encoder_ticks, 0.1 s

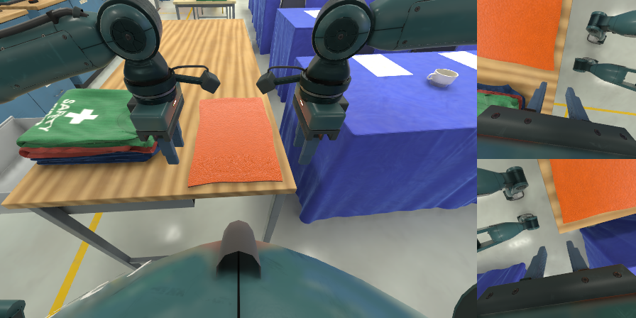R joints 122 37 -111 115 113 -81 -19, 381 -129 948, -2 -2 -100, 100 1 -2, 39. L joints 93 39 -77 116 99 -102 -12, 379 127 949, 0 0 -100, -100 0 0, 38. Torso joints 297. Base. Head 0 48. Camera 108 0 1223, 67 0 -74, 0 -100 0
3433,2468,790,3359,3336,1129,1834,39,3109,2493,1170,3373,3175,884,1916,38,297,0,0,2048,2048,2595

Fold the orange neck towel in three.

3433,2468,790,3360,3336,1129,1834,39,3109,2493,1171,3374,3175,884,1916,38,297,11,-12,2060,2048,2594
